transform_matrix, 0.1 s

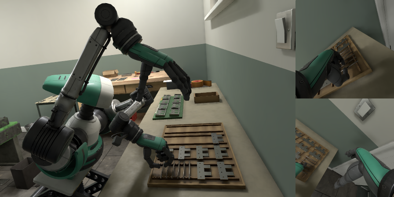R 554 -350 1174, -1 0 -100, 100 0 -1, 96, tips 15 -12 123, 21 106 124, 4 106 125, -13 107 122, -28 104 102. L 509 -206 876, 19 -1 -98, -98 3 -19, 3, tips 18 -34 106, 18 -60 108, 7 -44 74, -10 -40 66, -22 -39 59. Base. Camera 621 -866 1304, -19 95 -25, 98 17 -13
right matrix: -0.001 1.000 -0.009 0.554 1.000 0.001 0.002 -0.350 0.002 -0.009 -1.000 1.174; gripper: 0.096; thumb: 0.015 -0.012 0.123; index: 0.021 0.106 0.124; middle: 0.004 0.106 0.125; ring: -0.013 0.107 0.122; little: -0.028 0.104 0.102
left matrix: -0.028 -0.981 0.193 0.509 -1.000 0.026 -0.011 -0.206 0.006 -0.193 -0.981 0.876; gripper: 0.003; thumb: 0.018 -0.034 0.106; index: 0.018 -0.060 0.108; middle: 0.007 -0.044 0.074; ring: -0.010 -0.040 0.066; little: -0.022 -0.039 0.059
base: 0.000 0.000 0.000

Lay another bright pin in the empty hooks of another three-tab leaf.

right matrix: 0.000 1.000 -0.009 0.554 1.000 0.000 0.002 -0.350 0.002 -0.009 -1.000 1.174
left matrix: -0.028 -0.981 0.192 0.509 -1.000 0.027 -0.011 -0.205 0.006 -0.193 -0.981 0.867; ring: -0.010 -0.041 0.065; little: -0.021 -0.039 0.060
